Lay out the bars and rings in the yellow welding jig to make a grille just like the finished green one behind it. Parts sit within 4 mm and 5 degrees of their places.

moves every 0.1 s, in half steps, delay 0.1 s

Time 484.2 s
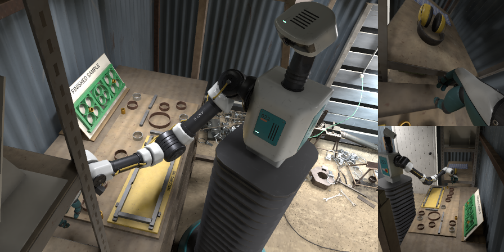C541 R415723369501600500434501425023t515528624i523566625m506566625r490540566l478539559e499685428

hold
R500500500
hold
hold
hold
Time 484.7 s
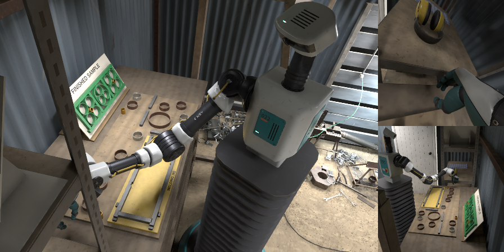C541 R414724369500600500434500425023t515528624i523566625m506566625r490540566l478539559e498683427

hold
hold
R504496502
hold
R504494502
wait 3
B500500498
R503496500 B499499492
B498498482
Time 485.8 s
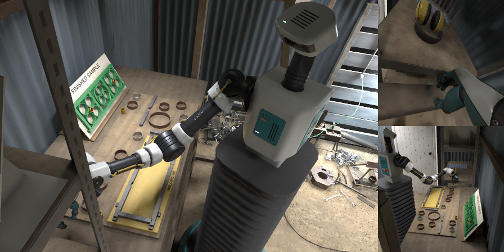C541 R414724369500600500434500425023t515528624i523566625m506566625r490540566l478539559e498684427

B496497472
B495496463
B494495455
B493495447
B492494440
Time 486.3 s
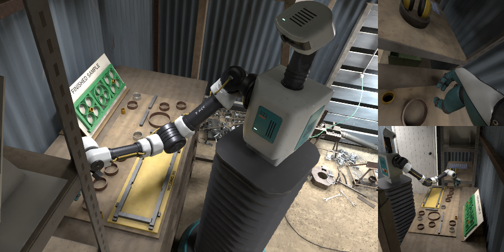C541 R409724392500600500426500433023t515528624i523566625m506566625r490540566l478539559e500684440

B492494433
B491493428
R503496500500502500500 B490493423
B489492422
B489492419
